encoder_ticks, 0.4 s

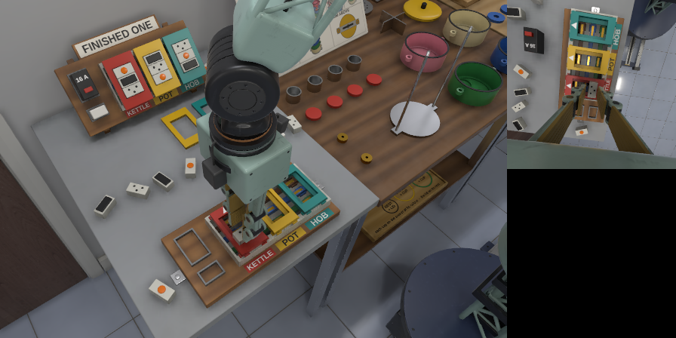R joints 36 41 112 0 27 -36, 605 -423 93, 0 0 -100, 0 100 0, 30. Torso joints 146. Base. Camera 829 -112 747, -38 -48 -79, -80 61 1
2461,2519,3323,2047,2350,1634,30,146,0,0,2048

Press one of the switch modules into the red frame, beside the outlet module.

2510,2544,3212,2047,2434,1516,56,146,0,0,2048
